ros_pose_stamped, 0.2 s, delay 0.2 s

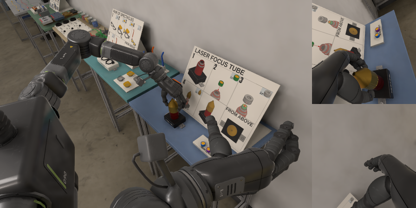R 469 -211 472, 59 79 -18, 80 -59 6, 96, tips 15 -12 123, 21 106 124, 4 106 125, -13 107 122, -28 104 102. L 476 283 94, 0 0 -100, -68 74 1, 49, tips 15 -15 124, 24 -79 126, 6 -79 125, -10 -41 65, -21 -39 58. Base. Camera 298 -415 756, 11 74 -66, 95 -27 -14
right_pose: {position: {x: 0.4691, y: -0.2112, z: 0.4720}, orientation: {x: -0.676, y: -0.362, z: -0.583, w: 0.270}}
right_gripper: {position: 0.0960}
right_thumb: {thumb_x: 0.0150, thumb_y: -0.0120, thumb_z: 0.1231}
right_index: {index_x: 0.0211, index_y: 0.1056, index_z: 0.1242}
right_middle: {middle_x: 0.0040, middle_y: 0.1063, middle_z: 0.1253}
right_ring: {ring_x: -0.0125, ring_y: 0.1067, ring_z: 0.1216}
right_little: {little_x: -0.0281, little_y: 0.1044, little_z: 0.1022}
left_pose: {position: {x: 0.4763, y: 0.2829, z: 0.0938}, orientation: {x: 0.364, y: -0.932, z: -0.003, w: 0.001}}
left_gripper: {position: 0.0495}
left_thumb: {thumb_x: 0.0147, thumb_y: -0.0145, thumb_z: 0.1242}
left_index: {index_x: 0.0241, index_y: -0.0792, index_z: 0.1255}
left_middle: {middle_x: 0.0058, middle_y: -0.0788, middle_z: 0.1254}
left_ring: {ring_x: -0.0101, ring_y: -0.0406, ring_z: 0.0645}
left_little: {little_x: -0.0213, little_y: -0.0386, little_z: 0.0582}
base: {forward: 0.0000, left: 0.0000, turn_left: 0.000}

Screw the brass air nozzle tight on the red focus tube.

right_pose: {position: {x: 0.4691, y: -0.2111, z: 0.4720}, orientation: {x: -0.676, y: -0.362, z: -0.583, w: 0.270}}
right_thumb: {thumb_x: 0.0149, thumb_y: -0.0120, thumb_z: 0.1231}
left_pose: {position: {x: 0.4755, y: 0.2816, z: 0.0944}, orientation: {x: 0.586, y: -0.810, z: -0.002, w: 0.002}}
left_gripper: {position: 0.0497}
left_thumb: {thumb_x: 0.0148, thumb_y: -0.0146, thumb_z: 0.1243}
left_index: {index_x: 0.0241, index_y: -0.0787, index_z: 0.1255}
left_middle: {middle_x: 0.0058, middle_y: -0.0786, middle_z: 0.1254}
left_ring: {ring_x: -0.0102, ring_y: -0.0405, ring_z: 0.0651}
left_little: {little_x: -0.0212, little_y: -0.0386, little_z: 0.0593}
base: {forward: 0.0000, left: 0.0001, turn_left: 0.000}
